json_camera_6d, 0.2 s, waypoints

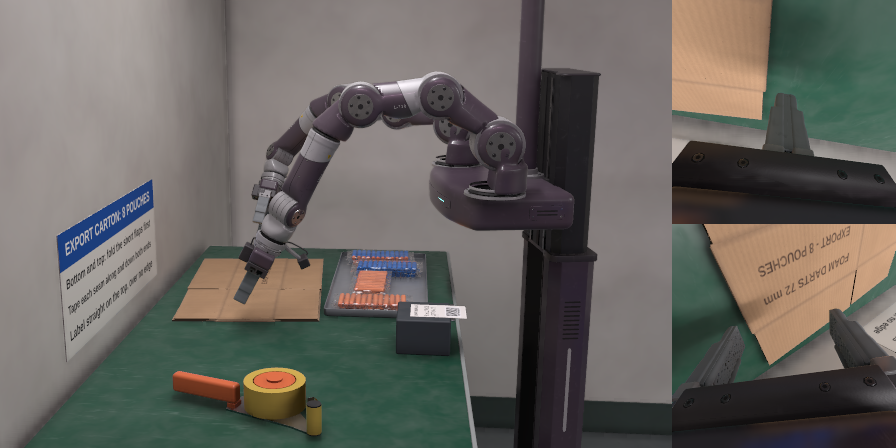R -209 5 2346, -22 91 -35, -1 -36 -93, 94. L -208 160 1870, -46 86 21, -2 23 -97, 0. Base. Camera 658, 0 -97 -23
{"right": {"position": [-0.209, 0.005, 2.346], "rotation": [0.976, 0.201, -0.086, -0.008, -0.364, -0.931], "gripper": 0.094}, "left": {"position": [-0.208, 0.160, 1.870], "rotation": [0.885, 0.456, 0.093, -0.017, 0.231, -0.973], "gripper": 0.000}, "base": [0.000, 0.000, 0.000]}

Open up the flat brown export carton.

{"right": {"position": [-0.206, 0.024, 2.347], "rotation": [0.976, 0.201, -0.086, -0.007, -0.364, -0.931], "gripper": 0.094}, "left": {"position": [-0.203, 0.176, 1.878], "rotation": [0.885, 0.456, 0.093, -0.017, 0.231, -0.973], "gripper": 0.000}, "base": [0.000, 0.000, 0.000]}
